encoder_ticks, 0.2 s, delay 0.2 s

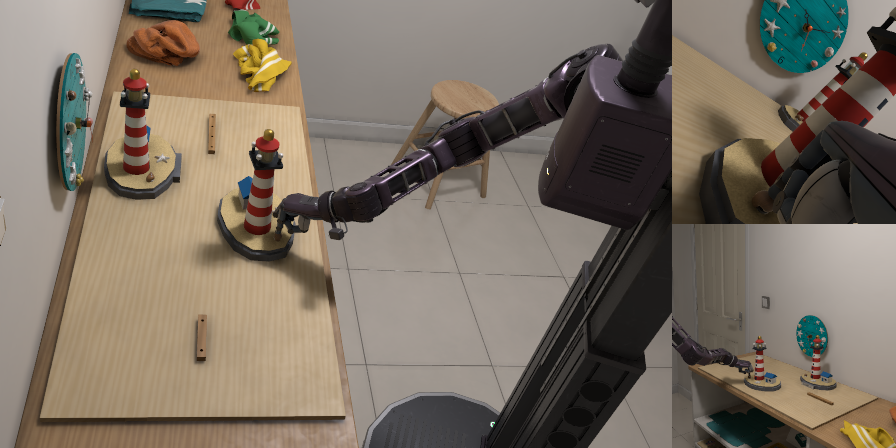R joints 36 15 -70 74 161 55 -93, 569 -16 61, 36 3 -93, 93 -9 35, 0, tips 18 37 68, 14 42 105, 5 37 63, -9 34 56, -19 32 50. Torso joints 798. Base. Camera 334 1066 1032, 9 -76 -64, -95 -25 17
2459,2224,1252,2889,3879,2676,987,0,18,37,68,14,42,105,5,37,63,-9,34,56,-19,32,50,798,0,0,2048

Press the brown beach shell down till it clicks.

2463,2243,1257,2944,3911,2711,959,0,18,37,68,14,40,106,5,37,63,-9,34,56,-18,32,50,798,0,0,2048
